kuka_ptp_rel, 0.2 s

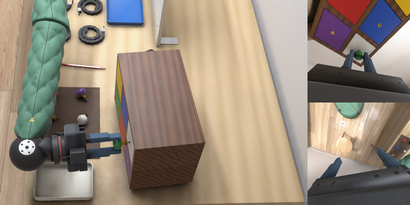R joints 107 27 -85 122 -71 93 -84, 541 48 400, 0 0 -100, 0 100 0, 110. L joints 73 40 -91 80 -8 -103 38, 984 462 165, 46 89 0, -36 18 91, 28. Torso joints 677. Camera 1497 42 1222, -42 43 -80, 61 79 10

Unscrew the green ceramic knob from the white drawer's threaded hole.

R: PTP_REL {A1 0.11, A2 -0.05, A3 0.09, A4 -0.06, A5 0.14, A6 0.08, A7 0.00}
L: PTP_REL {A1 -3.56, A2 -0.07, A3 6.00, A4 0.16, A5 -4.17, A6 0.83, A7 22.19}
L: GRIP(25.5)
SET_torso({t1 -1.6})
